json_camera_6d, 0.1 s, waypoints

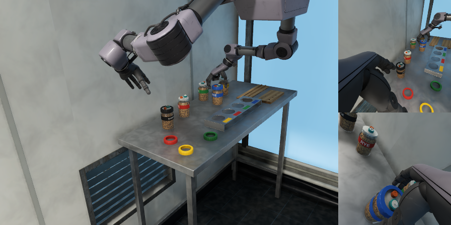R 288 -157 1765, 8 91 40, -99 1 16, 78, tips 15 1 124, 25 93 125, 5 93 125, -11 40 66, -27 38 60. L -89 -101 1180, 55 74 39, 15 38 -91, 96, tips 15 12 123, 26 -105 124, 5 -106 125, -16 -106 122, -40 -102 103. Base. Camera 687, -7 -92 -39
{"right": {"position": [0.288, -0.157, 1.765], "rotation": [-0.142, 0.406, -0.903, -0.987, 0.013, 0.161], "gripper": 0.078, "thumb": [0.015, 0.001, 0.124], "index": [0.025, 0.093, 0.125], "middle": [0.005, 0.093, 0.125], "ring": [-0.011, 0.040, 0.066], "little": [-0.027, 0.038, 0.060]}, "left": {"position": [-0.089, -0.101, 1.180], "rotation": [0.822, -0.561, -0.101, 0.146, 0.378, -0.914], "gripper": 0.096, "thumb": [0.015, 0.012, 0.123], "index": [0.026, -0.105, 0.124], "middle": [0.005, -0.106, 0.125], "ring": [-0.016, -0.106, 0.122], "little": [-0.040, -0.102, 0.103]}, "base": [0.000, 0.000, 0.000]}

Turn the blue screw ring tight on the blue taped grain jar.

{"right": {"position": [0.288, -0.159, 1.766], "rotation": [0.370, 0.340, -0.865, -0.927, 0.200, -0.318], "gripper": 0.078, "thumb": [0.015, 0.000, 0.124], "index": [0.025, 0.093, 0.125], "middle": [0.005, 0.093, 0.125], "ring": [-0.012, 0.040, 0.066], "little": [-0.027, 0.038, 0.060]}, "left": {"position": [-0.089, -0.101, 1.180], "rotation": [0.822, -0.560, -0.101, 0.146, 0.378, -0.914], "gripper": 0.096, "thumb": [0.015, 0.012, 0.123], "index": [0.026, -0.105, 0.124], "middle": [0.005, -0.106, 0.125], "ring": [-0.016, -0.106, 0.122], "little": [-0.040, -0.102, 0.103]}, "base": [0.000, 0.000, 0.000]}
